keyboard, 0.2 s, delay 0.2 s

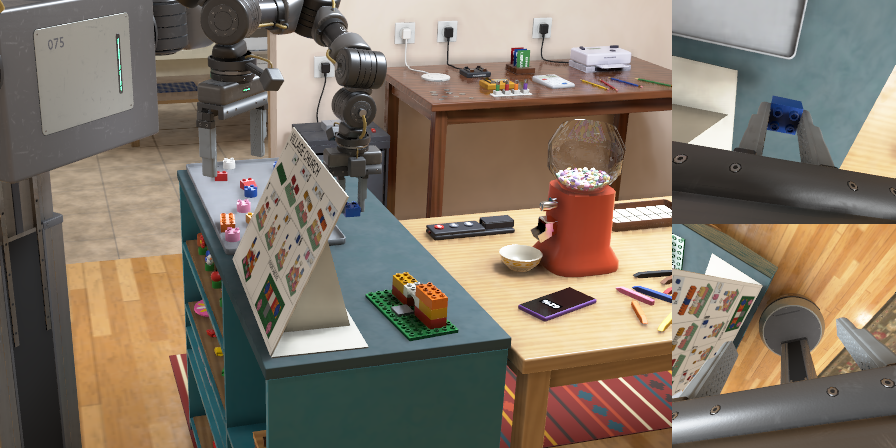R -144 440 1413, 0 100 0, -51 0 -86, 110. L 42 697 1920, 0 100 1, 97 0 24, 30. Base. Camera 803, 1 36 93, 100 -2 0

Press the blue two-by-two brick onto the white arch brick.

L> d18 r3 s44 q1 x30
